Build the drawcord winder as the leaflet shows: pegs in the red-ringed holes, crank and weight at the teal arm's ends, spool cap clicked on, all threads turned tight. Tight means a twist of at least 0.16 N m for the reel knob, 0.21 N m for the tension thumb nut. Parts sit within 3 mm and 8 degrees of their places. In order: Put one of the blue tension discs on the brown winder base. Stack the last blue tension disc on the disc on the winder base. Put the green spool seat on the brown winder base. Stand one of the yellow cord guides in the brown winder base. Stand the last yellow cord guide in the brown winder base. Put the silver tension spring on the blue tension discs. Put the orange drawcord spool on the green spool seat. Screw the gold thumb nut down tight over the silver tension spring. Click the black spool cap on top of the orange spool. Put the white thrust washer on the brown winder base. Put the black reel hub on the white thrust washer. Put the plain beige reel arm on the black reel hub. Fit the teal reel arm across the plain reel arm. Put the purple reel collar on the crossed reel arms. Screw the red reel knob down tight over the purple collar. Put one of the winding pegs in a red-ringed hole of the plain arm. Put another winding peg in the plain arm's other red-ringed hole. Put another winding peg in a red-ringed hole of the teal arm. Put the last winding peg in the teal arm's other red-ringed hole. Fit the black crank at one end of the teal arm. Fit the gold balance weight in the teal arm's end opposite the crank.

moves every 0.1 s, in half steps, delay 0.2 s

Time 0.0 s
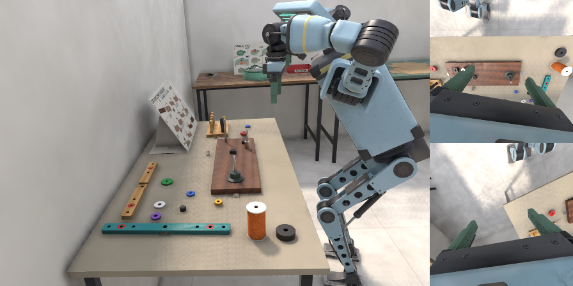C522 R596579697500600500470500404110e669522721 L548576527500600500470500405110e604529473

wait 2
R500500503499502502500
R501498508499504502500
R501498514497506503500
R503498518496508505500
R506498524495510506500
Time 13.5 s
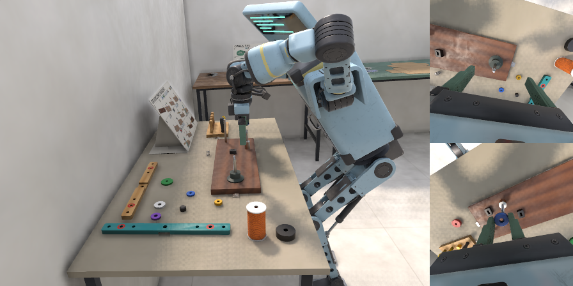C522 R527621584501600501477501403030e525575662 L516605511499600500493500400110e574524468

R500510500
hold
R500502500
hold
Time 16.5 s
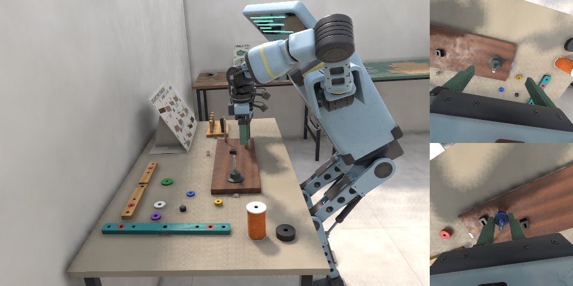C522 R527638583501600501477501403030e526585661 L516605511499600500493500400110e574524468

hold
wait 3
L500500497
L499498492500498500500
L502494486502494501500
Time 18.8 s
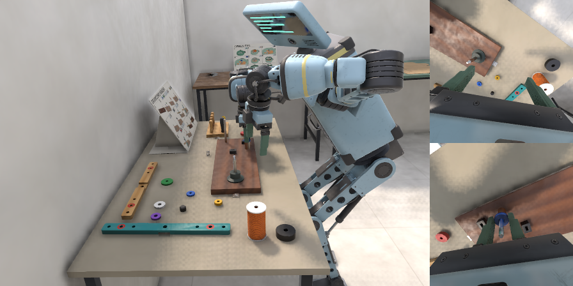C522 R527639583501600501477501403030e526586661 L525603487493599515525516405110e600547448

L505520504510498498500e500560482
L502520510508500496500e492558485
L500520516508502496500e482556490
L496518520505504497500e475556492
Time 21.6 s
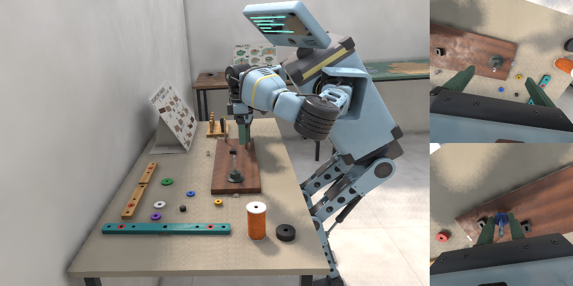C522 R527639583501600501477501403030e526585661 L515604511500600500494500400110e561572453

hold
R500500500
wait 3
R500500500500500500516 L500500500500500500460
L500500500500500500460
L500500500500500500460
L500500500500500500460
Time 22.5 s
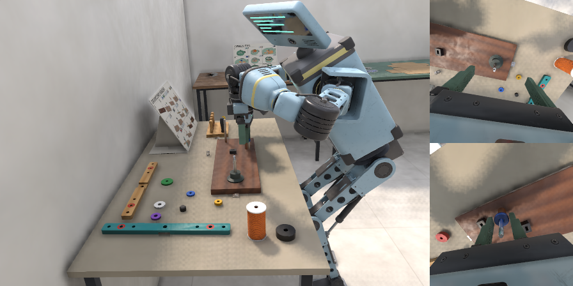C522 R527639583501600501477501403046e526585661 L515604511500600500494500400096e561572453

hold
hold
hold
hold
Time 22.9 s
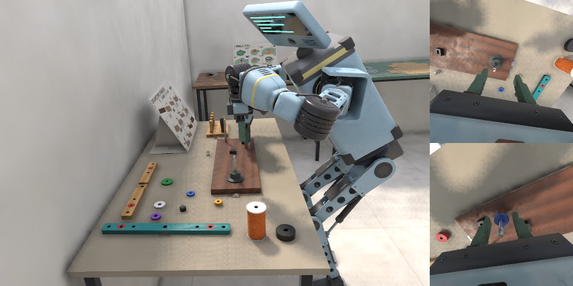C522 R527639583501600501477501403046e526585661 L515604511500600500494500400056e561572453

R500492500 L493504499
R500470500 L477514496
R500442503 L457526492
R501420514500498500500 L432540488
R500410534 L415552486
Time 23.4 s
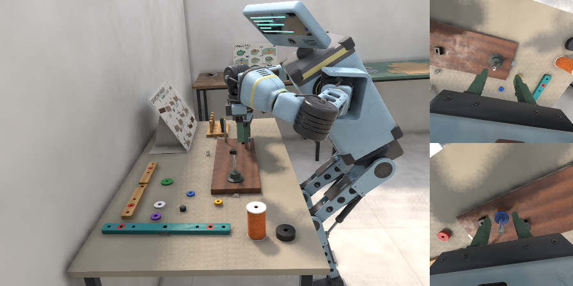C522 R527635583501600501477501403046e526582661 L512606510500600500494500400056e559573454

R501414561500496500500 L408558485
R502424585500494500500e521450578 L408562485499500502500
R502440601500494500500e534444596 L411564485e462514530
R501452611500494500500e545460605 L412568484499502502500
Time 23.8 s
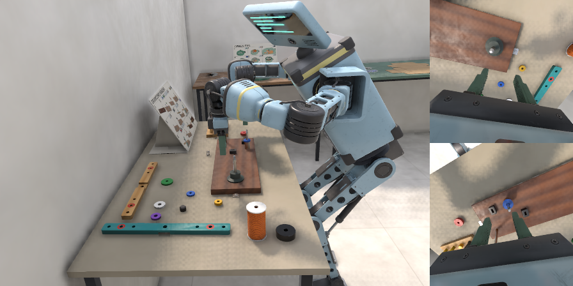C522 R527616593500600501479501402046e528571673 L493617507501600501494501400056e550577459

R503462615500494497500e550484605 L416574485
R503472618500494497500e557500603 L425580487497500503500
R501478621500494500500e567504601 L439580488
R501486621500494500500e581492597 L457574492
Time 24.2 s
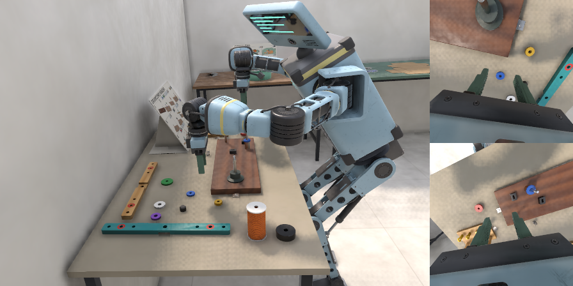C522 R527606618500600500484500401046e539566697 L475633503501600500494500400056e541582468

R502490619500492500500e589492590 L478558495
R501492621500492500500e591508581 L493538499
R501498621500494500500e590514567 L499520502
R502502619503494500500 L502510501
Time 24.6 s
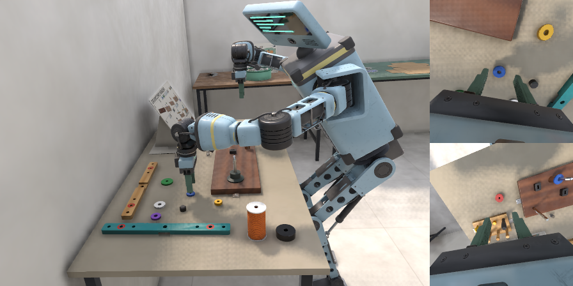C522 R526603644500600500489500401046e558566717 L467648501500600500494500400056e538587472

R501506611503494500500
R501510595500496500500 L500502500
R500514568500498500500
R499514541502498501500
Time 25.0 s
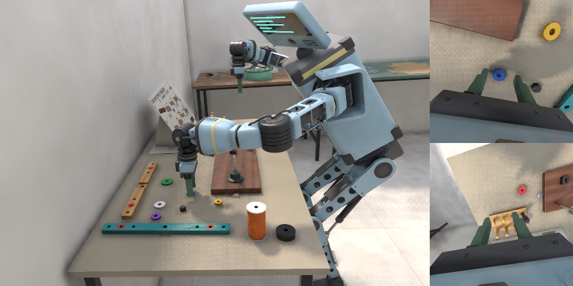C522 R526603670500600500494500400046e576571728 L467649502500600500494500400056e538588472

R500506518
R499502504
hold
R500500500
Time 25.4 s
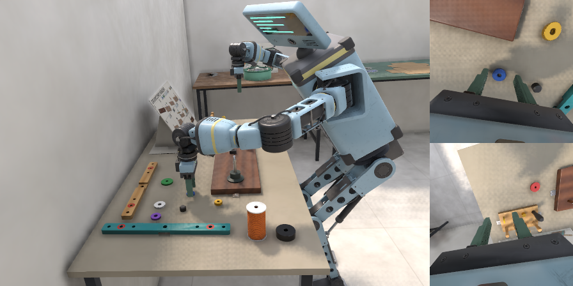C522 R526605678500600500495500400046e580572730 L467650502499600500494500400056e538588472

L497504500
L493516505
L492524506
L495518503
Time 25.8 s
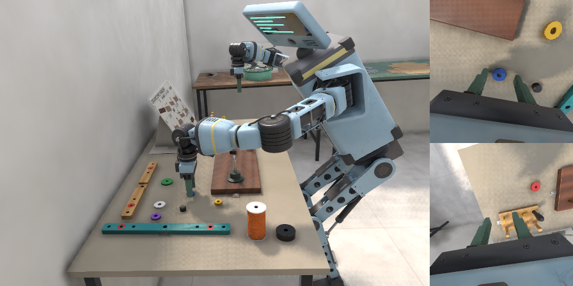C522 R526605678500600500495500400046e580572730 L466651502499600500494500400056e537589473

hold
hold
L500500500500500500460
L500500500500500500460
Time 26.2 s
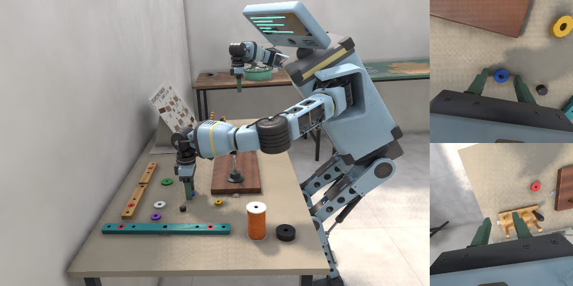C522 R526605678500600500495500400046e580572730 L465653503499600500494500400056e536590474

L500500500500500500460
L500500500500500500463
hold
L502484504
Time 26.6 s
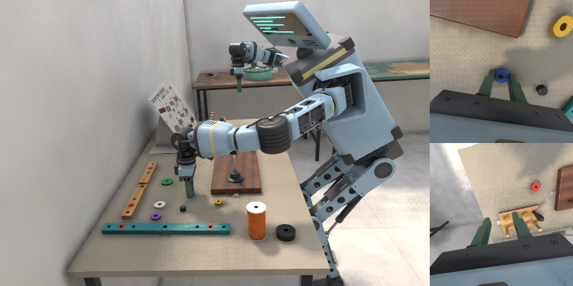C522 R526605678500600500495500400046e580572730 L465653503499600500494500400030e536590474

L507462511
R500500500 L521444528500498500500
L539434551
L553436568501496498500e506472490
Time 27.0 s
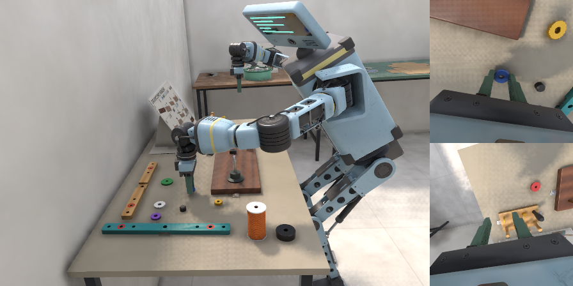C522 R526605678500600500495500400046e580572730 L468646506499600500495500400030e537587472

L559440579501494498500e501474496
L563448581501494498500e495478503
L566452584501494498500
L566454586501494498500
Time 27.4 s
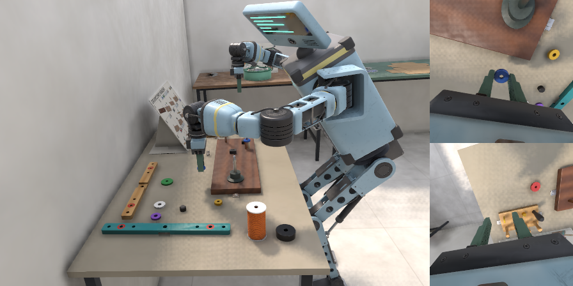C522 R526605678500600500495500400046e580572730 L480633522499600500498500400030e538582471

L567458588501496498500
L568462591501496498500
L566466589501494498500
L569468589501494498500e471478544
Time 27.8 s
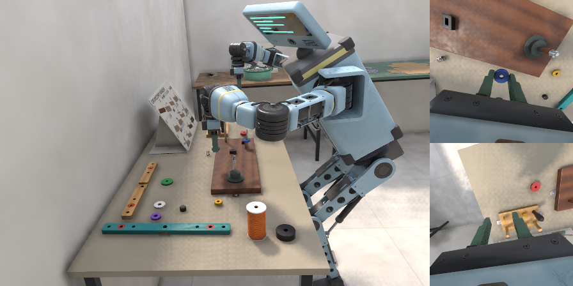C522 R526605678500600500495500400046e580572730 L495623541499600500502500400030e534579476

L569470589501494498500
L570474590501494498500
L569478592501494498500
L569486589500494500500
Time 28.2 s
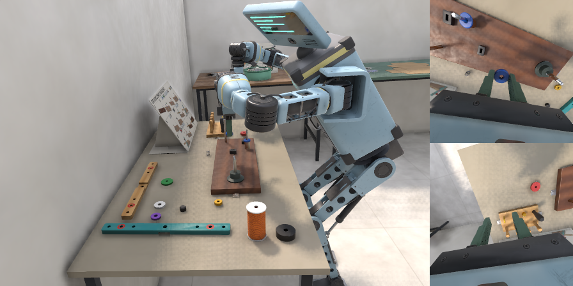C522 R526605678500600501495501400046e580572730 L510617561500600500507500400030e527575487

L569496586500496500500
L555508572503496500500e480494564
L540520552
L522528529501498498500
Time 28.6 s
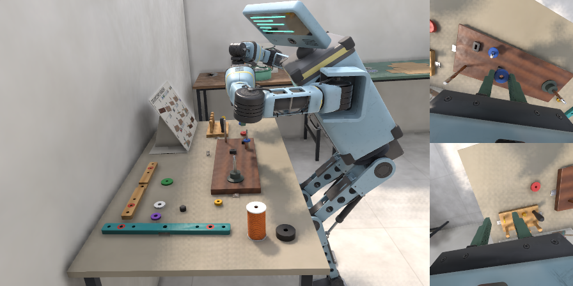C522 R526605678500600500495500400046e580572730 L523616580499600500511500401030e520573504

L508530512
L502524504
L500516500
hold
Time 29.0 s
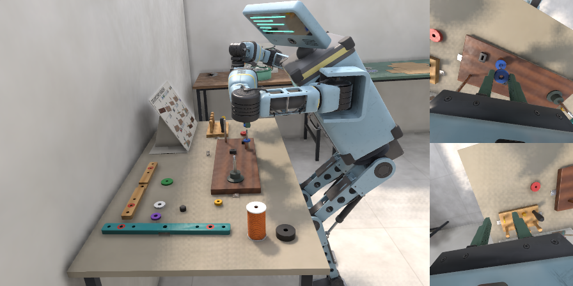C522 R526605678500600500495500400046e580572730 L526622584500600501512501401030e519576507

L500502500
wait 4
L499502502
L497506503
L499508502
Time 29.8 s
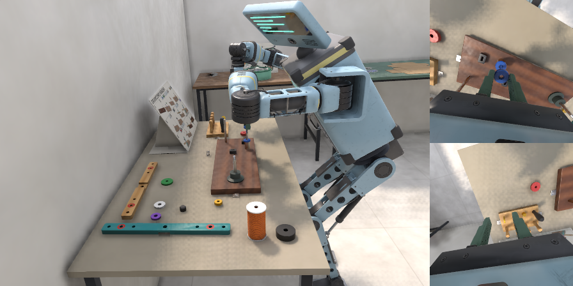C522 R526605678500600500495500400046e580572730 L526623584500600501512501401030e519577507

L498508499
L498508499
L500508500
L502508501
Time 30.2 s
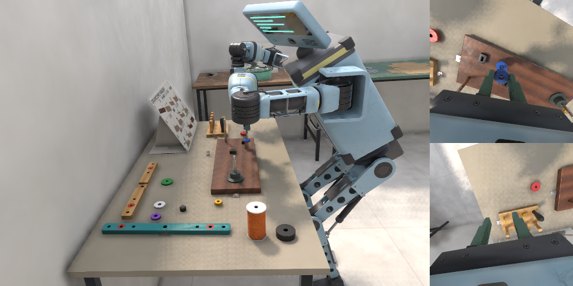C522 R526605678500600500495500400046e580572730 L526624584500600501512501401030e519578507

L500508500
hold
hold
L500500500
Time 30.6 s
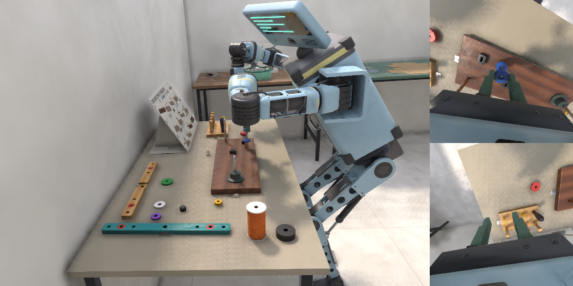C522 R526605678500600500495500400046e580572730 L526626584500600501512501401030e519579508

hold
L500508500
L500528500
L500546500
L502548501
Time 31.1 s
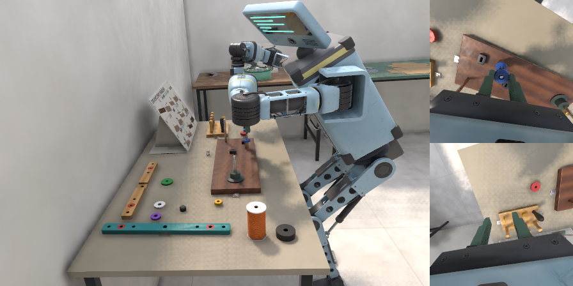C522 R526605678500600500495500400046e580572730 L526628584500600501512501401030e519580507

L503538500
L502518501
L502504501500500500500
hold
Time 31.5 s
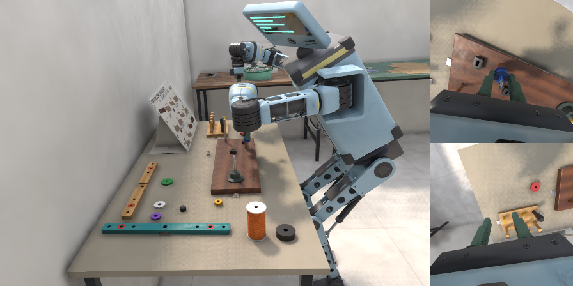C522 R526605678500600500495500400046e580572730 L526637584500600501512501401030e520585507

hold
L503502500500500500540
L503502500500500500540
L500500500500500500538
hold
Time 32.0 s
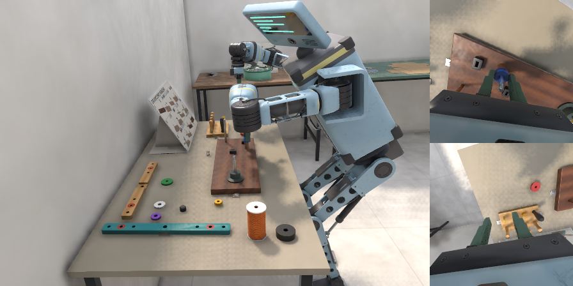C522 R526605678500600500495500400046e580572730 L526637584499600500512500401042e520585507

hold
L500500500
L498494499
L491474495501494498500
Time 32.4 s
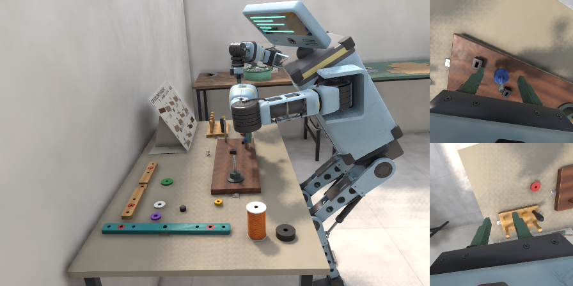C522 R526605678500600500495500400046e580572730 L526637584499600500512500401072e520585507

L479458488501486496500
L458454472501472493500e506472468
L439460457502460488500e511476452
L429470451505454488500
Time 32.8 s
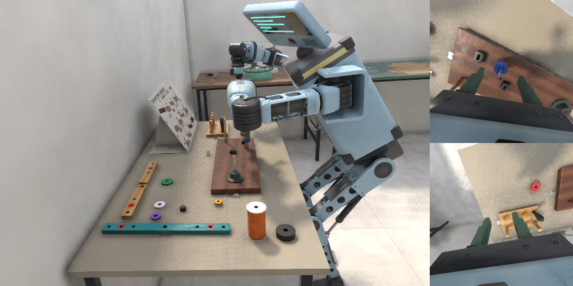C522 R526605678500600500495500400046e580572730 L521629581502600501523501403072e520581503

L426482451505450488500
L423492451505448488500
L422498450506448490500
L422502450508450491500
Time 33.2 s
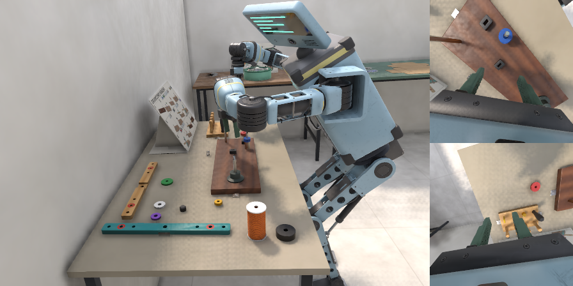C522 R526605678500600500495500400046e580572730 L505624570510599508557500418072e524580493

L423504451509450492500
L422508453509448492500
L421512452511448493500e511504478
L421514452512450495500
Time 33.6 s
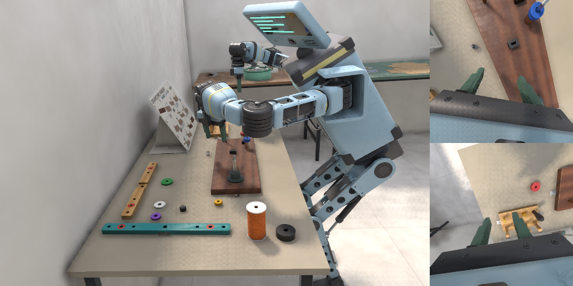C522 R526605678500600500495500400046e580572730 L488625559513597520585500447072e527582487

L419514450513450497500
L418518452513448497500
L418522452513448497500
L418526452513450500500
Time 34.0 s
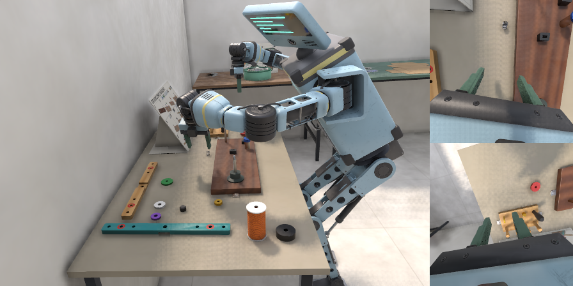C522 R526605678500600500495500400046e580572730 L470628548506594533599500483072e528584484

L418530452513450503500
L416536451513450503500e498514509
L419542453512452505500
L431550461509458505500
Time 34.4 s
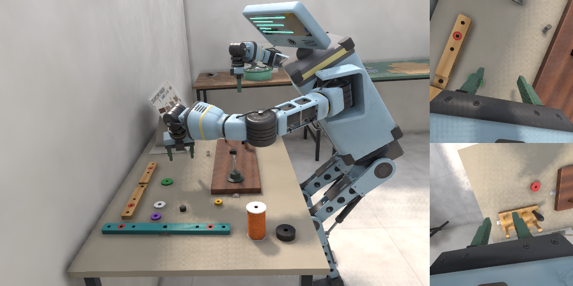C522 R526605678500600500495500400046e580572730 L452635536491590543598499522072e528588485

L449554470506468505500
L473546485503484503500
L491534498502496501500
L499520502
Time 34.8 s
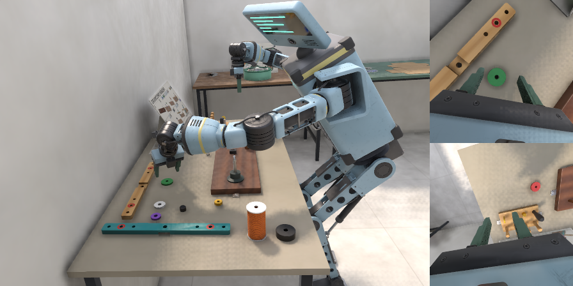C522 R526605678500600501495500400046e580572730 L441645529479587544590499544072e527593489

L500510503499500502500
hold
L500502500
hold
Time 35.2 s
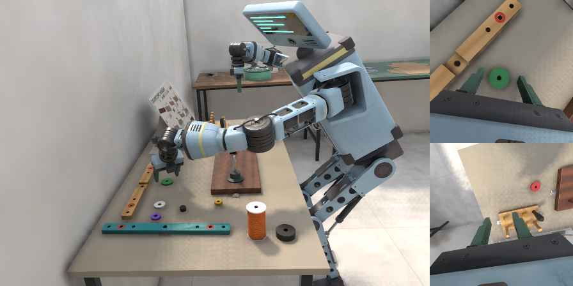C522 R526605678500600500495500400046e580572730 L440648530478587544589500545072e527595490

hold
L497516500
L497528500
L497520500
L498506499
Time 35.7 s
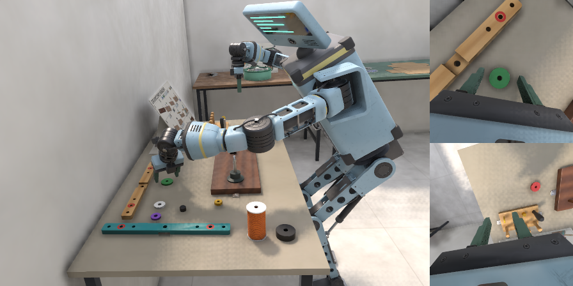C522 R526605678500600500495500400046e580572730 L440651530479587544589500545072e527596491

hold
hold
L500502500500500500460
L500502500500500500460
L500502500500500500460
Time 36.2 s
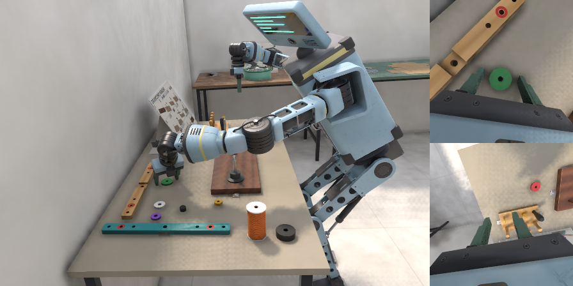C522 R526605678500600500495500400046e580572730 L440652529478587544589500545072e527597491

L500502500500500500460
L500502500500500500490
L500502500500500500490
L502488501500500500490
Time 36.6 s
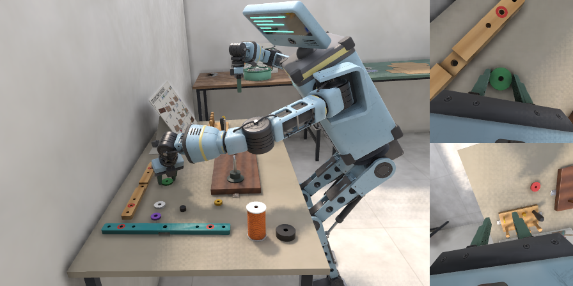C522 R526605678500600500495500400046e580572730 L440652529478587544589500545046e527597491

L505464507500502500500
L516438521500510500500
L533422541500522500500e503464481
L548420561500530500500e500462484
L557426572501536498500
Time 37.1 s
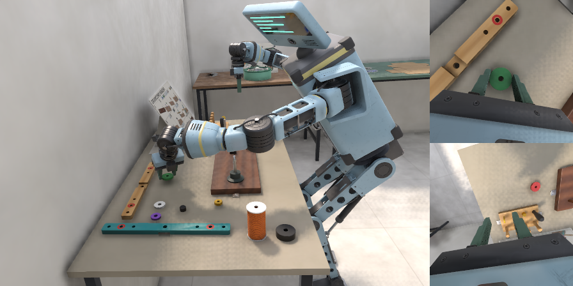C522 R526605678500600500495500400046e580572730 L443643533481587545592500540046e528592488

L564436580501540498500
L567440582501540498500
L570446585500542497500
L570450585500544500500
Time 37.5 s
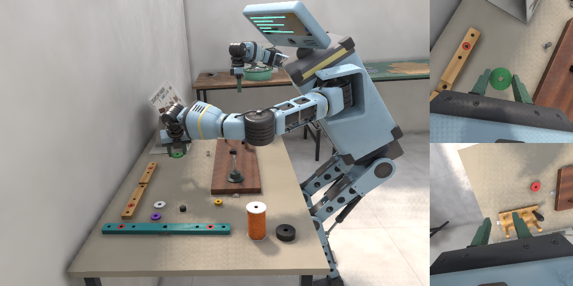C522 R526605678500600500495500400046e580572730 L455627549493587548599500513046e527586487

L571456586500544500500e483480533
L573460587501544498500e482480540
L573462587501546498500e481480547
L573466587500546500500e481484554
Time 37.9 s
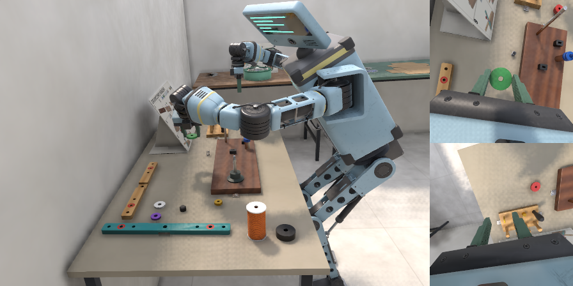C522 R526605678500600500495500400046e580572730 L471617568509588547598500480046e523582494

L575470589500546500500
L575474589501546498500
L576482587500546500500
L573492584500544500500
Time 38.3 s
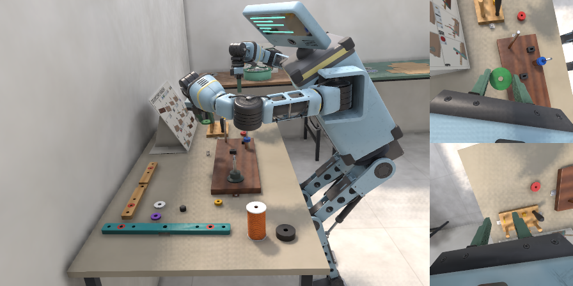C522 R526605678500600500495500400046e580572730 L487609588525588541585500447046e519580508

L562504573500538500500
L546518554501528498500
L530528533501518498500
L514532514500508500500e501510511
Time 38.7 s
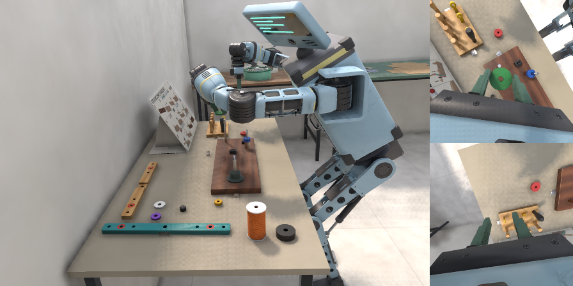C522 R526605678500600500495500400046e580572730 L502609605537588531564500423046e517580523

L503526503
L500516500
L500508500
hold
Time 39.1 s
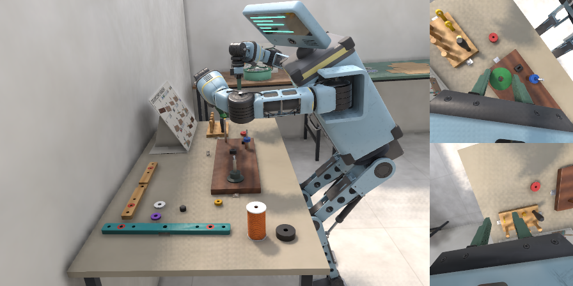C522 R526605678500600500495500400046e580572730 L504615608539588529560500420046e517582525

L500500500
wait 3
L499502502
L497506500501500498500
L497508500
L497508500501500498500
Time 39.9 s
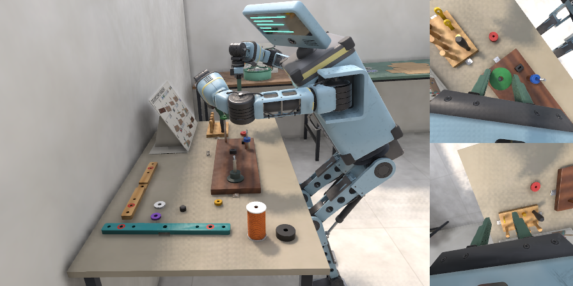C522 R526605678500600500495500400046e580572730 L504616608539587529560500420046e517583525

L500508500
L500508500
L500508500
L500508500
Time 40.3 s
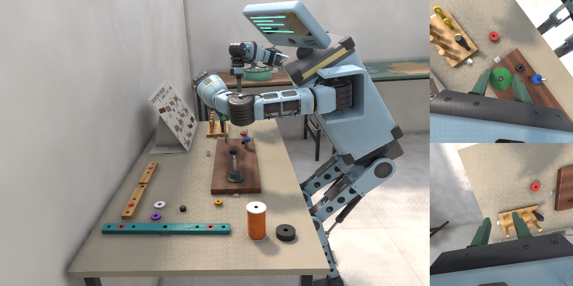C522 R526605678500600500495500400046e580572730 L504618608540587530560500420046e517584525

L500506500
hold
hold
hold
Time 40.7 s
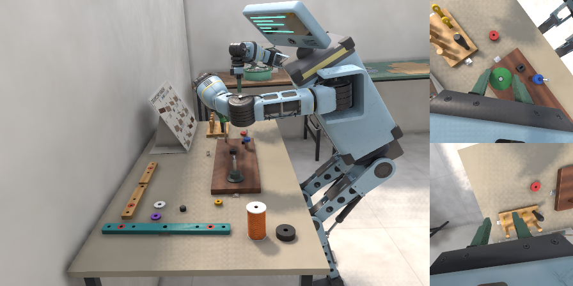C522 R526605678500600500495500400046e580572730 L504619608540587530560500420046e517585525

L500522500
L500544500
L500554500
L500554500
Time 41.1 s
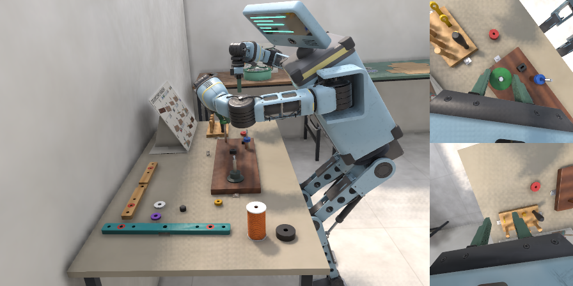C522 R526605678500600500495500400046e580572730 L504624608540587530560500420046e518588524

L500554500
L501556498
L501556498e503524503
L500554500e504520501
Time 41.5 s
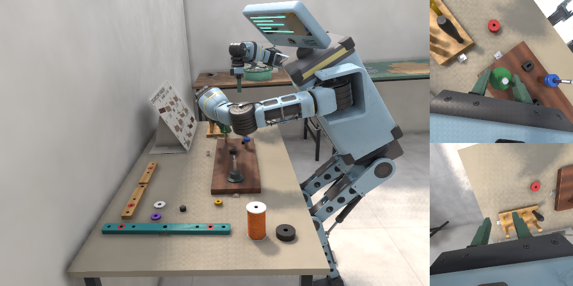C522 R526605678500600500495500400046e580572730 L504636608540587530560500420046e519594524

L500546500
L500534500
L500518500
hold
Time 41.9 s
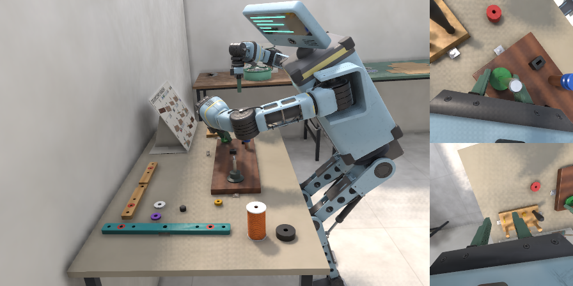C522 R526605678500600500495500400046e580572730 L504646608540587530560500420046e520598525

hold
L500500500
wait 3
R500500500500500500484 L500500500500500500516
hold
hold
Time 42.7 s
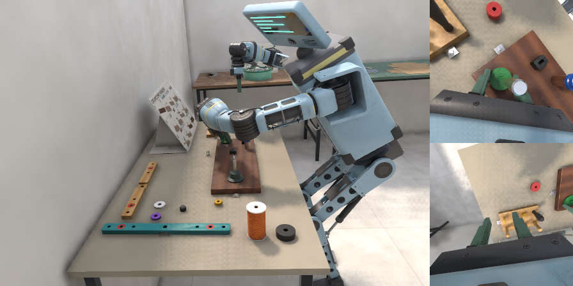C522 R526605678500600500495500400040e580572730 L504646608540587530560500420049e520599525

hold
R498502499
R485514496 L500480500
R468534489 L500452500
R447558482 L500418500
